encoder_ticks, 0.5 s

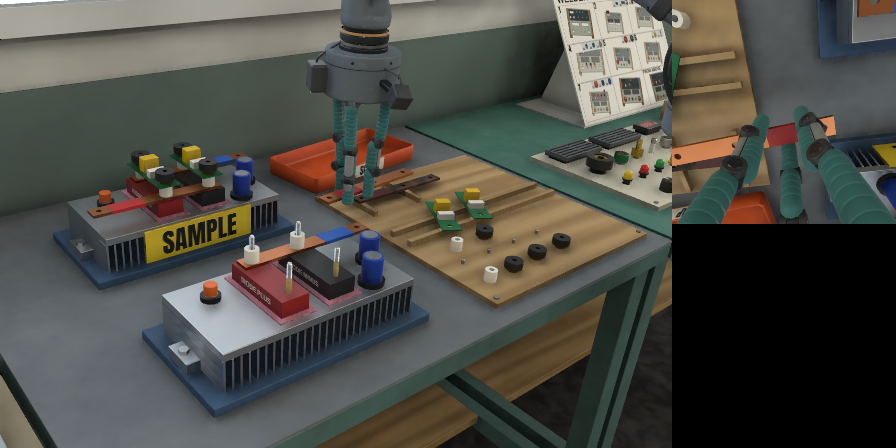R joints 43 43 54 77 -15 58 -47, 209 -557 82, 1 0 -100, 81 58 1, 31. Torso joints 803. Camera 829 139 494, -58 -68 -45, -78 63 6
2537,2538,2658,2924,1879,2706,1508,31,803

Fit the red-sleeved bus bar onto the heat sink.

2491,2515,2532,2959,1843,2821,1554,25,803
